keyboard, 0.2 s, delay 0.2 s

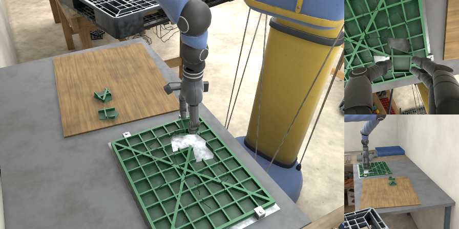R 59 666 740, -1 100 1, -14 -1 99, 46, tips 0 -35 176, 15 34 178, -15 34 178. Base. Camera 754, 0 65 76, 100 0 0

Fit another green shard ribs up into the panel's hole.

> d14 f10 s19 q4 x14
